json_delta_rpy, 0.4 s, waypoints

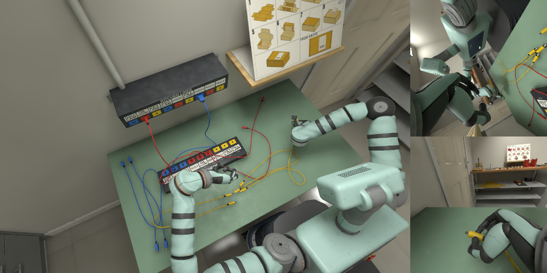R 571 -243 866, 72 -13 -69, -25 -96 -8, 3, tips 15 26 90, 16 45 92, 5 38 52. L 455 249 1076, 56 -66 -50, 77 64 0, 13, tips 14 -21 90, 15 -57 92, 5 -37 62. Base. Camera 249 417 1806, 43 -18 -88, -43 -90 -3

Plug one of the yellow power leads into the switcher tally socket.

{"right": {"position": {"x": -3.6, "y": 17.1, "z": 61.3}, "rotation": {"roll": 22.2, "pitch": 5.9, "yaw": -17.6}, "grip": 0.00, "thumb": {"thumb_x": 0.9, "thumb_y": 9.9, "thumb_z": -5.0}, "index": {"index_x": 3.1, "index_y": -13.0, "index_z": -9.0}, "middle": {"middle_x": -0.1, "middle_y": 0.0, "middle_z": 0.7}}, "left": {"position": {"x": 0.4, "y": -0.3, "z": 0.0}, "thumb": {"thumb_x": -0.3, "thumb_y": 0.2, "thumb_z": -0.1}, "index": {"index_x": -0.2, "index_y": 0.4, "index_z": 0.0}, "middle": {"middle_x": -0.1, "middle_y": -0.2, "middle_z": -0.6}}, "base": {"forward": 0.1, "left": -0.3, "turn_left": 0.0}}
